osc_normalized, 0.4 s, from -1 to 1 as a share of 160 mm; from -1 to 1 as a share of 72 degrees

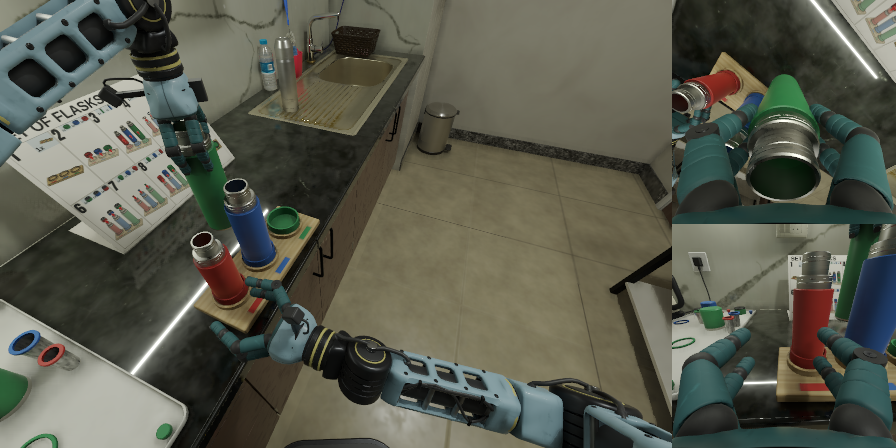R 340 153 937, 43 90 0, 90 -43 0, 69, tips 19 -42 131, 19 43 132, -19 42 131, -19 -43 132. L 564 237 1090, -2 0 -100, 96 27 -2, 51, tips 19 33 131, 19 -34 131, -19 -34 131, -19 34 131. Base. Camera 133 -1 1368, 68 -2 -74, -3 -100 0

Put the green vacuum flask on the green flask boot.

[0.001, -0.003, 0.000, 0.000, 0.000, 0.000, -0.23, 0.000, 0.000, 0.000, 0.000, 0.000, 0.000, 0.000, 0.000, 0.000, 0.000, 0.000, 0.000, 0.115, -0.530, -0.067, 0.000, 0.000, 0.000, 0.35, 0.000, 0.000, 0.000, 0.006, 0.000, 0.000, 0.006, 0.000, 0.000, 0.006, 0.001, 0.000, 0.000, 0.000, 0.000]
